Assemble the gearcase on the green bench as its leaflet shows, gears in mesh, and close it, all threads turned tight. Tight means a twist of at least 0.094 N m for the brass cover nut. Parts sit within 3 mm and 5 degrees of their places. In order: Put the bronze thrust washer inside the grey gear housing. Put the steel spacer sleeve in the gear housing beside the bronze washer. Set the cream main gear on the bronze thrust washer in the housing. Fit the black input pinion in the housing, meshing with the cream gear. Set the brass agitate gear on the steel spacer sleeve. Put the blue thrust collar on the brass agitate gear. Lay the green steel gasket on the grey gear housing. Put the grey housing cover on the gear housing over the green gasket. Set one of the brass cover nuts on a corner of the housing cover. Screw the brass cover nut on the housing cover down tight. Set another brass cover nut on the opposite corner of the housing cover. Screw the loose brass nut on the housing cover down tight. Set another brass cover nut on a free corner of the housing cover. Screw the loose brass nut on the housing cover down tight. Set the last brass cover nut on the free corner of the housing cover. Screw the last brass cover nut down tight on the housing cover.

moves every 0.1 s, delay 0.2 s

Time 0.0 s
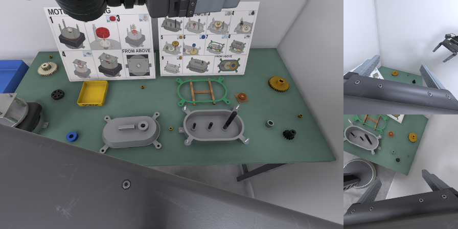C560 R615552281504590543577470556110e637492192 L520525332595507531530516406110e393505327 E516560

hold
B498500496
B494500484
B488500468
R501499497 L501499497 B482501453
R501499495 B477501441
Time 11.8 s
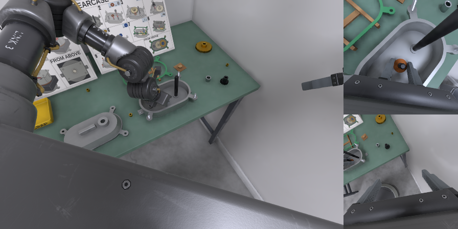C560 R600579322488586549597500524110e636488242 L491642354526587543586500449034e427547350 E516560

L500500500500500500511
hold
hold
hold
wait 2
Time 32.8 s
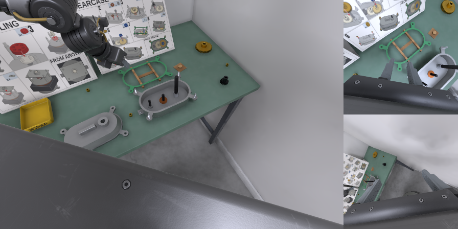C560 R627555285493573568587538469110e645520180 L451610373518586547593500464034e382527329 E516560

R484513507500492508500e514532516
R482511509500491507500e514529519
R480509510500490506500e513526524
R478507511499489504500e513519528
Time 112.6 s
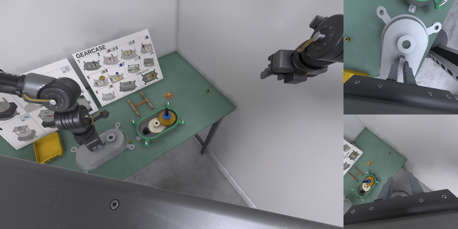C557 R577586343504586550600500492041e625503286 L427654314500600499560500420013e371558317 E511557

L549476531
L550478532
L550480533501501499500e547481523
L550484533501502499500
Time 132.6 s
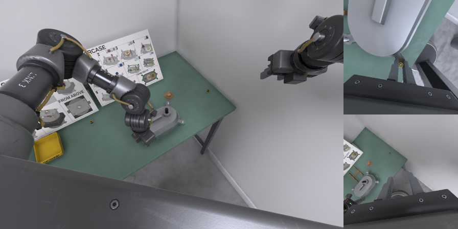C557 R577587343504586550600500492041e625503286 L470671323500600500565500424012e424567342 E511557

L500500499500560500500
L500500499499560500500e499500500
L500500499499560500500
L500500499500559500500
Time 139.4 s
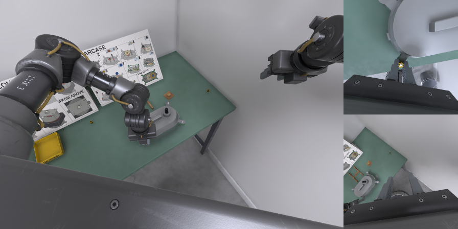C557 R577587343504586550600500492041e625503286 L470672323500600500600500504012e421570341 E511557

L500500499500560500500
L500500499500559500500e501500500
L500500499500560500500
L500500499500560500500
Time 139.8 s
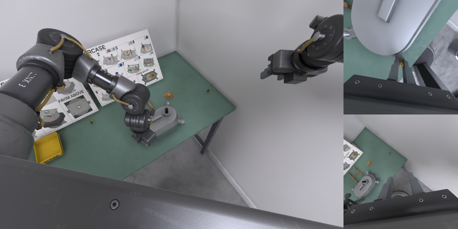C557 R576587343504586550600500492041e625503285 L470672323500600500565500424012e424567342 E511557

L500500499500560500500e498501500
L499500499500560500500
L499500499500559500500
L499500499500559500500e501499500
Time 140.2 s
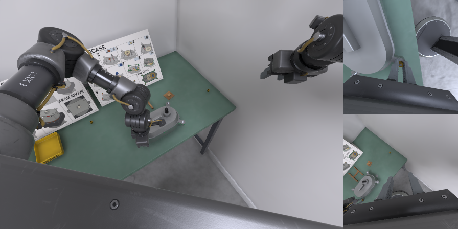C557 R577587343504586550600500492041e625503286 L470672323500600500500500400012e424566342 E511557

L500500500500560500500e498503499
L500500500500560500500
L500500500500548500500
L500500500500526500500
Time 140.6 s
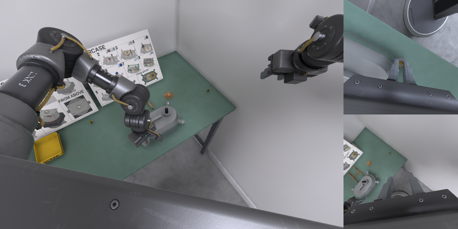C557 R576587343504586550600500492041e625503285 L470672323500600501428500431012e424566342 E511557

hold
L500500500500501500500
hold
L500500500500500500510
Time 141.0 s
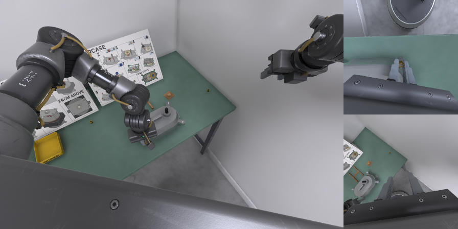C557 R577586343504586550600500492041e625503286 L470672323500600500405500467012e424566342 E511557

L500500500500500500507
hold
hold
L500500500500496500500
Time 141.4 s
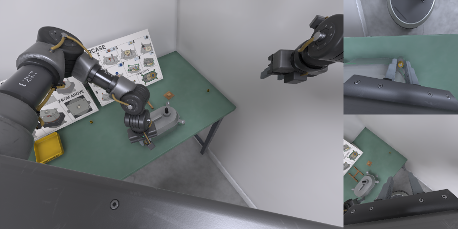C557 R577586343504586550600500492041e625503286 L470672323500600500405500468019e424566342 E511557

L500500500500478500500
L499500500500457500500
L499500500500444500500
L500499500500440500500
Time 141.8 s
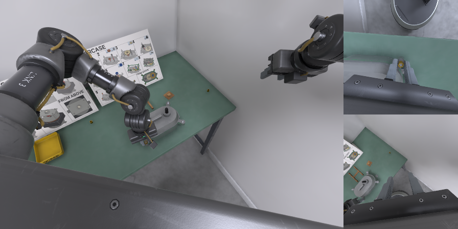C557 R576586343504586550600500492041e625503286 L470672323500600500413500451019e424566342 E511557

L500500499500440500500
L500500499500441500500e497506498
L500500500500441500500
L500499500500440500500
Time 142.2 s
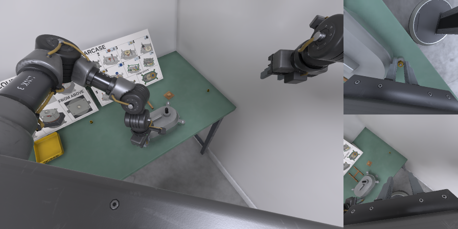C557 R577586343504586550600500492041e625503285 L470672323500600500474500403019e421570341 E511557

L500500500500440500500
L500500500500440500500
L500500500500441500500
L500500500500440500500e497506497
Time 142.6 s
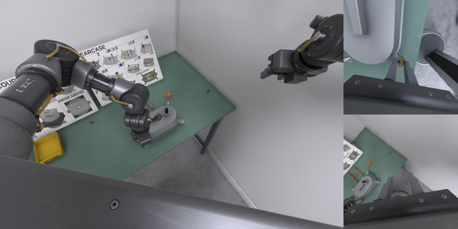C557 R576586343504586550600500492041e625503286 L470671323500600500552500414019e419573339 E511557

L501500500500441500500
L500500499500441500500
L500500499500440500500
L500500500500440500500
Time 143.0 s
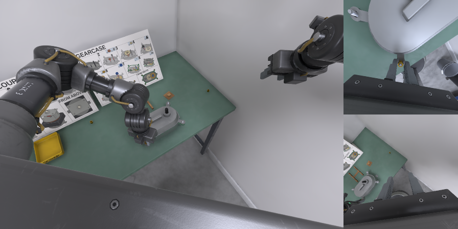C557 R577587343504586550600500492041e625503286 L470672323500600500597500478019e418576338 E511557

L500500500500440500500e498505498
L500500500500440500500e501498501
L500500500500441500500e503494503
L501500500499441500500
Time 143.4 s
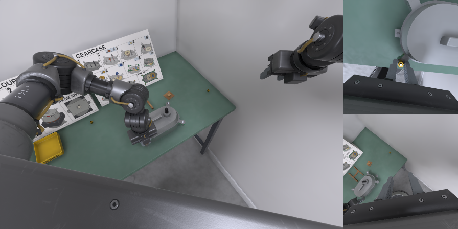C557 R577587343504586550600500492041e625503286 L470672323500600500583500555019e416579337 E511557

L500500500499440500500
L499500500500440500500e498504498
L499500500500440500500e503495502
L500500500500440500500
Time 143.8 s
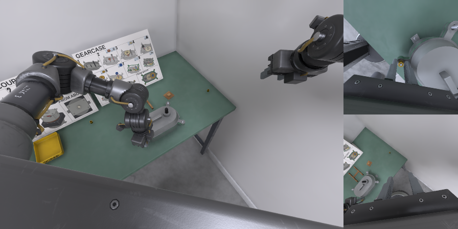C557 R576587343504586550600500492041e625503286 L470672323501600500518500598019e416579337 E511557

L501499500500441500500
L500500499500444500500
L500500500500463500500
L499500500499483500500
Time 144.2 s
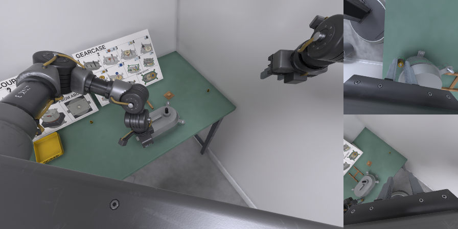C557 R576587343504586550600500492041e625503286 L470672323500600501435500576019e415579336 E511557

hold
L500500500500500500500
hold
hold
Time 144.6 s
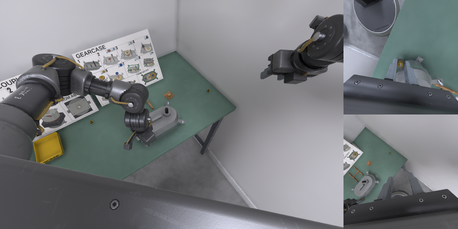C557 R577587343504586550600500492041e625503286 L470672323500600500424500565019e415580336 E511557

L500500500500500500481
hold
hold
hold
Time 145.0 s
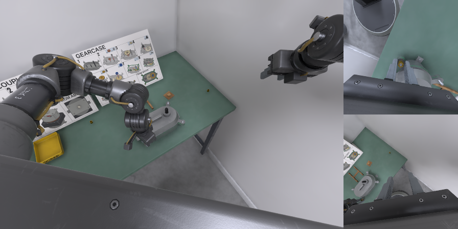C557 R576587343504586550600500492041e625503286 L470672323500600500424500565014e415580336 E511557

L500500499500512500500e502495502
L500500499500534500500
L500500499500551500500
L500500499500559500500
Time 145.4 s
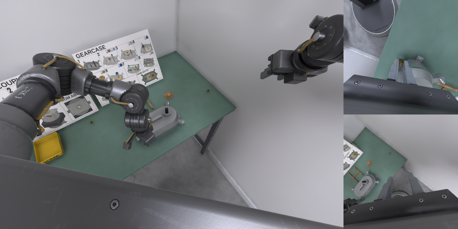C557 R577587343504586550600500492041e625503286 L470672323500600500431500573012e416580336 E511557

L500500499500560500500
L500500499500560500500e505491504
L500499499500560500500
L500499499500559500500
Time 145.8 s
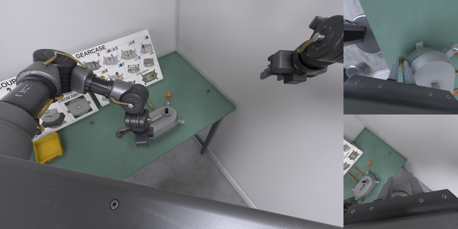C557 R577587343504586550600500492041e625503286 L470672323500600500502500600012e416578337 E511557

L500499499500559500500
L500499499500560500500e506491504
L500499499500560500500
L500499499500560500500
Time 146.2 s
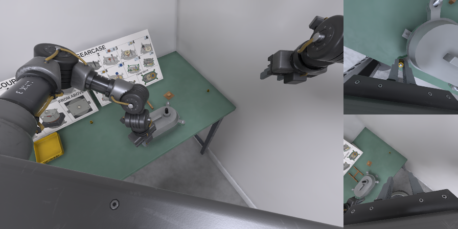C557 R577587343504587550600500492041e625503285 L470672322500600500573500568012e418575338 E511557

L500499499500559500500
L500499499500560500500e507490504
L500499499500560500500
L500499499500560500500
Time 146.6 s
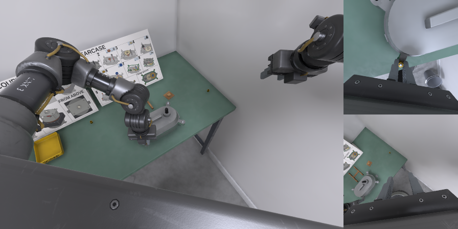C557 R576587343504586550600500492041e625503285 L470672323500600500600500494012e420571340 E511557

L500499499500560500500
L500499499500559500500e507490503
L500499499500559500500
L500499499500560500500e502499500
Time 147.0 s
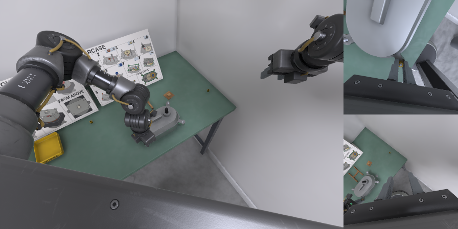C557 R577586343504586550600500492041e625503285 L470672323500600500564500424012e423568341 E511557

L500499499500560500500
L500499499500559500500
L500499499500559500500e499500500
L500499499500559500500
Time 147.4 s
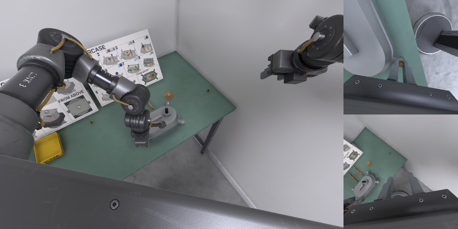C557 R576587343504587550600500492041e625503285 L470672322500600500489500401012e424567341 E511557

L500499499500560500500
L500499499500560500500
L500499499500547500500
L500499499500526500500
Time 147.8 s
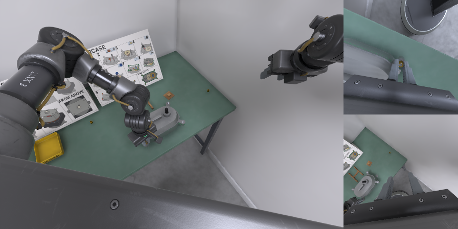C557 R577587343504586550600500492041e625503285 L470672323500600501415500447012e425565342 E511557

hold
hold
hold
L500499499500500500510
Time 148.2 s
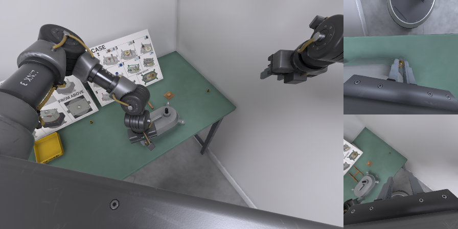C557 R577587343504587550600500492041e625503285 L470672322500600501405500468012e425565342 E511557

L500499499500500500507
hold
L500499501
L500499501500487500500
L500500501500466500500
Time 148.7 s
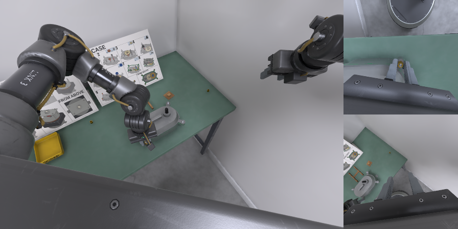C557 R576587343504586550600500492041e625503286 L470672322500600501405500468019e425565342 E511557

L499500500499449500500
L500500500500442500500
L500500499500441500500
L500500500500440500500
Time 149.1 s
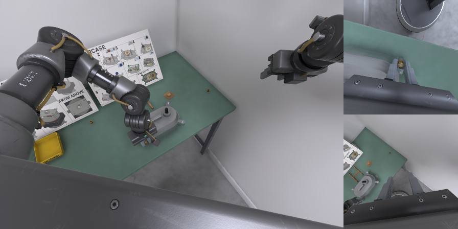C557 R576587343504586550600500492041e625503286 L470672323500600500424500435019e424566342 E511557

L500500500500440500500
L500500500500440500500e496506498
L500500499500440500500
L500500500500440500500
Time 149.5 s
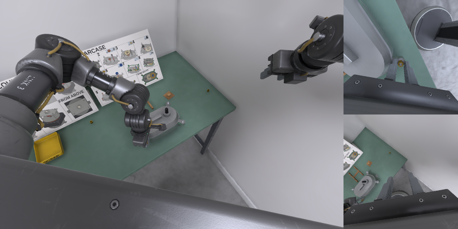C557 R577587343504586550600500492041e625503286 L470672323500600500494500400019e421570340 E511557

L500500500500440500500
L500500500500440500500
L500500499500440500500
L500500500500441501500e498506498
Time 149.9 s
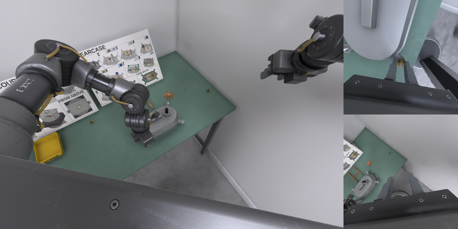C557 R576587343504586550600500492041e625503286 L470672323500600500568500426019e419573339 E511557

L500500500500441500500
L500500500500441500500
L500500500500440500500
L500500500500440500500e498505498
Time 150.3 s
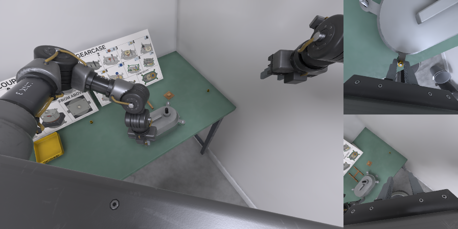C557 R577587343504586550600500492041e625503286 L470672323500600500600500498019e417576338 E511557

L500500500500440500500
L500500500500441500500e502498501
L500500500500441500500e502496502
L500500500500440500500
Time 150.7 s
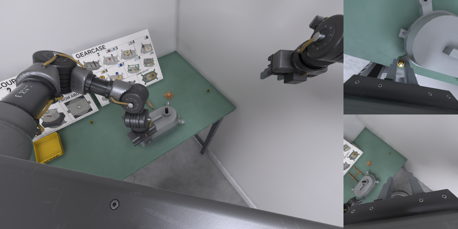C557 R577587343504586550600500492041e625503286 L470672323500600500571500571019e416579337 E511557

L501500499499440500500
L500500499499441500500e500502499
L500500500500440500500e503496502
L499500500500440500500
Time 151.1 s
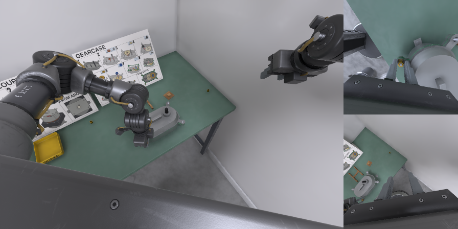C557 R576587343504586550600500492041e625503286 L470672323500600500498500600019e416579337 E511557

L500499500500452500500
L500499500500474500500
hold
hold
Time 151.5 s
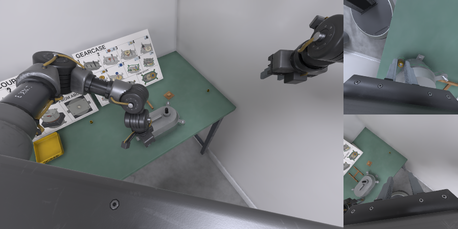C557 R576587343504586550600500492041e625503286 L470672323500600500429500571019e416579337 E511557

hold
L500500500500500500481
hold
hold
hold
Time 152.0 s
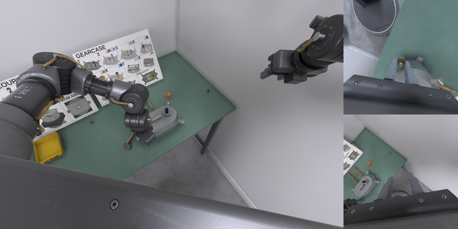C557 R577587343504586550600500492041e625503286 L470672323500600501425500566018e416579337 E511557

L500500499500512500500e503496502
L500500499500533500500
L500500499500551500500
L500500499500558500500
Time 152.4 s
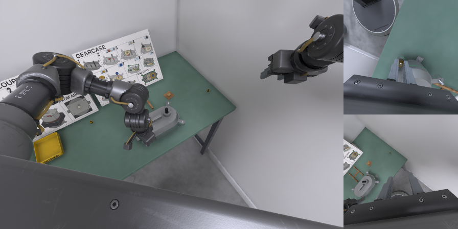C557 R577587343504586550600500492041e625503286 L470672323500600501427500569012e416579337 E511557

L500500499500559500500e505490504
L500500499500559500500
L500500499500559500500
L500500499500559500500
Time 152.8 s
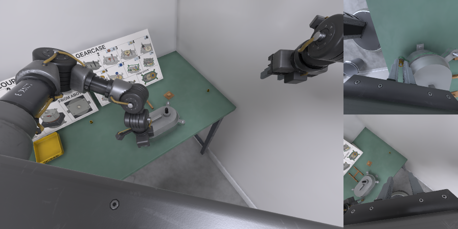C557 R577586343504586550600500492041e625503285 L470672323501600500491500600012e417576338 E511557

L500500499500559500500
L500500499500559500500e507491504
L500500499500560500500
L500500499500559500500
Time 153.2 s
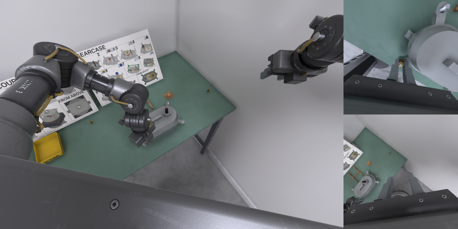C557 R577587343504587550600500492041e625503285 L470672323501600500565500576012e418573339 E511557

L500500499500559500500
L500500499500559500500e507491503
L500500499500558500500
L500500499500558500500
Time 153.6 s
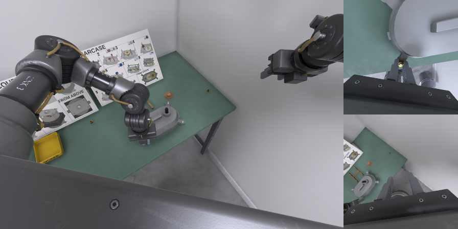C557 R577586343504586550600500492041e625503285 L470671323500600500600500496012e421569341 E511557

L500500499500559500500
L500500499500559500500
L500500499500559500500e501499501
L500500499500559500500
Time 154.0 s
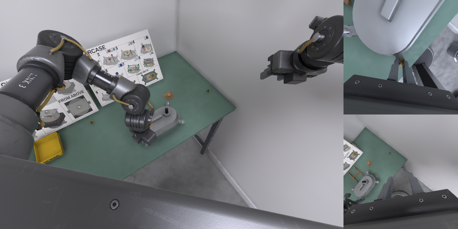C557 R577587343504586550600500492041e625503286 L470672323500600500575500434012e423567341 E511557

L500500499500559500500
L500499499500559500500e498500500
L500499499499555500500
L500499499499548500500
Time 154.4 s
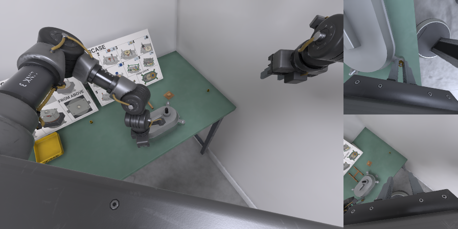C557 R576586343504586550600500492041e625503285 L470672323499600500505500400012e425566342 E511557

L500499499500543500500
L500499499500541500500
L500499499500540500500
L500499499499540500500
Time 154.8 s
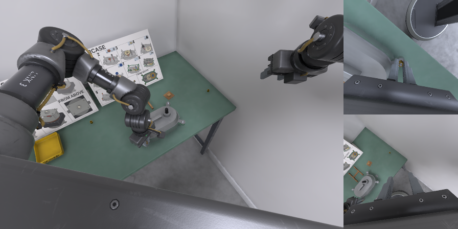C557 R577587343504586550600500492041e625503285 L470672323500600500442500419012e425566342 E511557

L499499500500532500500
L499500500500518500500
hold
hold
